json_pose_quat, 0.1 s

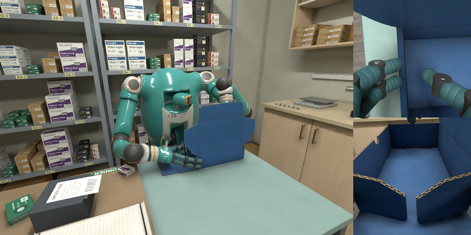R 469 -80 30, 2 97 -25, 100 -1 2, 126, tips 0 -75 146, 12 73 146, -12 73 147. L 476 116 90, 45 -9 -89, -17 -99 2, 22, tips 0 20 145, 12 -19 146, -12 -19 146. Base. Camera 1036 -342 392, -90 33 -30, 35 94 -3
{"right": {"position": [0.469, -0.080, 0.030], "rotation": [0.426, -0.559, -0.558, -0.441], "gripper": 0.126, "thumb": [0.000, -0.075, 0.146], "index": [0.012, 0.073, 0.146], "middle": [-0.012, 0.073, 0.147]}, "left": {"position": [0.476, 0.116, 0.090], "rotation": [0.029, 0.968, -0.080, 0.235], "gripper": 0.022, "thumb": [0.000, 0.020, 0.145], "index": [0.012, -0.019, 0.146], "middle": [-0.012, -0.019, 0.146]}, "base": [0.000, 0.000, 0.000]}

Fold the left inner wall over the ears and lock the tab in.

{"right": {"position": [0.469, -0.080, 0.029], "rotation": [0.426, -0.558, -0.559, -0.442], "gripper": 0.115, "thumb": [0.000, -0.046, 0.152], "index": [0.012, 0.058, 0.151], "middle": [-0.012, 0.052, 0.152]}, "left": {"position": [0.467, 0.112, 0.093], "rotation": [0.001, 0.990, -0.045, 0.135], "gripper": 0.026, "thumb": [0.000, 0.022, 0.146], "index": [0.012, -0.021, 0.146], "middle": [-0.012, -0.021, 0.147]}}
